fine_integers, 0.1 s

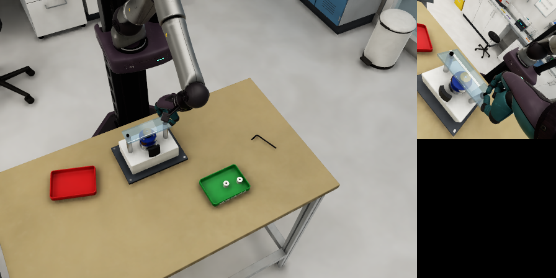R 507 -21 151, 0 0 -100, -92 -39 0, 0, tips 18 40 104, 18 60 107, 6 44 70, -10 40 63, -21 40 56. Base. Camera 1347 -325 1255, -52 29 -80, 43 90 5
50672,-2118,15149,-26219,17291,-20,0,1805,4044,10397,1822,5976,10684,635,4364,7032,-958,4019,6271,-2076,3967,5596,0,0,0

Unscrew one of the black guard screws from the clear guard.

50745,-2128,15178,-26376,17058,-22,54,1851,4480,10120,1907,5253,10281,635,4364,6729,-957,4018,5969,-2046,3996,5383,-4,-9,1
